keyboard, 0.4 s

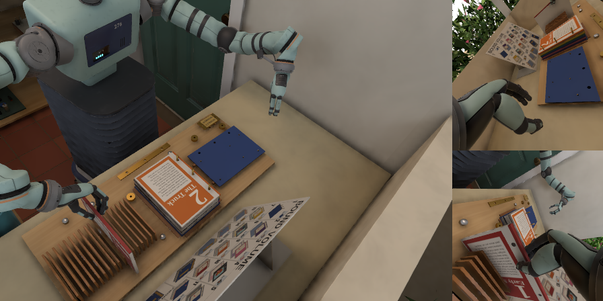R -238 700 341, 32 92 -21, 68 -6 73, 9, tips 13 28 105, 18 50 105, 4 50 105. L 222 691 739, 0 100 0, 7 0 100, 39, tips 12 -14 104, 18 -65 105, 4 -65 106. Base. Camera 858, 8 78 62, 99 -10 0

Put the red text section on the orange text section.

R> x9 thumb -1 7 0 index 0 -6 0 middle 0 -5 0 L> x1
